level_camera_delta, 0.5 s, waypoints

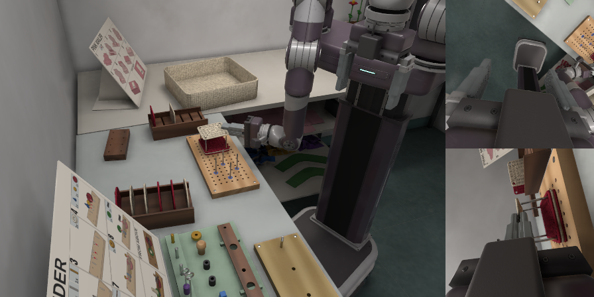R 14 631 1012, -93 6 36, 5 100 -3, 4. L 276 298 613, 0 100 0, -68 0 73, 94. Base. Camera 718, 0 58 82, 100 -1 0

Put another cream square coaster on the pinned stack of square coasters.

R500529500497500492496 L500500500 B500500500
